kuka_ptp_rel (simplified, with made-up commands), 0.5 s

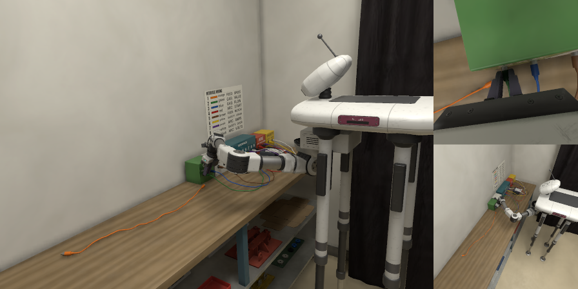R joints -64 100 86 107 97 74 -47, 806 81 67, 42 1 -91, 2 -100 0, 14. Torso joints 558. Base. Camera -293 1315 668, 61 -75 -26, -78 -62 -7

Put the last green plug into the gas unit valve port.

PTP_REL {A1 0.00, A2 -0.03, A3 -0.02, A4 -0.02, A5 0.00, A6 -0.03, A7 0.08}
GRIP(25.6)
